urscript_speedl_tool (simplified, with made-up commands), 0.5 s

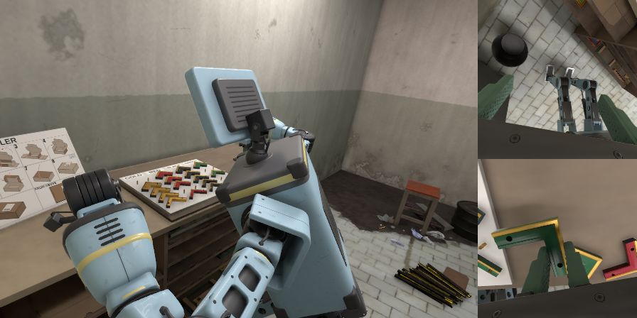R 96 520 1486, 0 100 0, 52 0 85, 20. L -220 444 484, 4 97 25, 18 -26 95, 110. Base. Camera 1486, 4 34 94, 99 -11 0

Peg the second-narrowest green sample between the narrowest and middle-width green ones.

right: speedl(in_tool([0.019, -0.157, 0.017, 0.00, 0.00, -0.73]), a=5)
right: rq_move(255)
left: speedl(in_tool([0.000, 0.000, 0.000, 0.00, 0.00, 0.00]), a=5)
left: rq_move(0)
set_base([0.000, 0.000, 0.000])
